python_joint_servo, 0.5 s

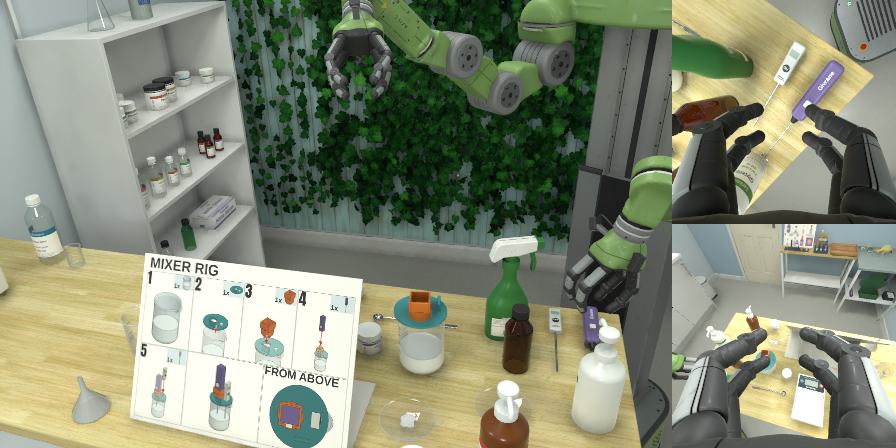R joints 10 75 43 15 80 -113 89, 764 -149 518, 57 58 -57, 71 -70 0, 35, tips 18 -26 147, 18 25 147, -18 26 147, -18 -26 147. L joints 9 -15 80 58 77 -150 32, 522 203 107, 17 -22 -96, -86 45 -25, 46, tips 18 31 147, 18 -31 147, -18 -31 147, -18 31 147. Torso joints 735. Base. Camera 1424 572 769, -56 -69 -47, -75 66 -7
right.servo_j([0.181, 1.301, 0.751, 0.257, 1.393, -1.974, 1.562])
right.gripper.move(0.035)
right.move_thumb(0.018, -0.026, 0.147)
right.move_index(0.018, 0.025, 0.147)
right.move_middle(-0.018, 0.026, 0.147)
right.move_ring(-0.018, -0.026, 0.147)
left.servo_j([0.154, -0.264, 1.390, 1.004, 1.345, -2.612, 0.552])
left.gripper.move(0.046)
left.move_thumb(0.018, 0.031, 0.147)
left.move_index(0.018, -0.031, 0.147)
left.move_middle(-0.018, -0.031, 0.147)
left.move_ring(-0.018, 0.031, 0.147)
torso.move(0.735)
base.move(0.000, 0.000, 0.000)

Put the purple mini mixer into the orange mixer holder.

right.servo_j([0.180, 1.306, 0.747, 0.255, 1.393, -1.973, 1.561])
right.move_middle(-0.018, 0.025, 0.147)
right.move_ring(-0.018, -0.025, 0.147)
left.servo_j([-0.067, -0.511, 1.427, 1.190, 1.008, -2.590, 0.140])
left.gripper.move(0.047)
torso.move(0.734)
